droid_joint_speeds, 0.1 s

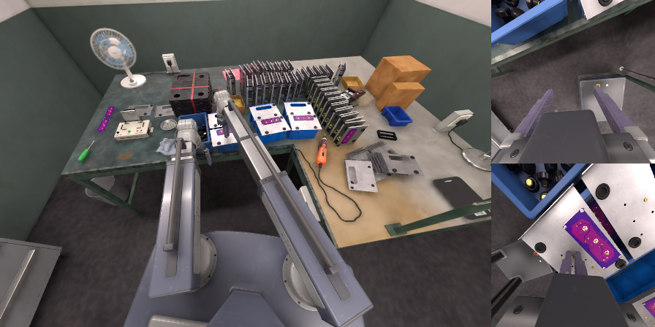R joints -29 159 171 0 -90 -34, 686 190 921, 0 0 -100, 90 -44 0, 5. L joints 15 11 38 0 -90 -15, 484 287 921, 0 0 -100, 0 -100 0, 80. Torso joints 671. Camera 32 9 1610, 56 6 -83, 11 -99 0

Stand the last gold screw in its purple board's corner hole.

[0.00, 0.000, 0.000, 0.00, 0.00, 0.00, 1.00, 0.00, 0.000, 0.000, 0.00, 0.00, 0.00, 0.00, 0.045]
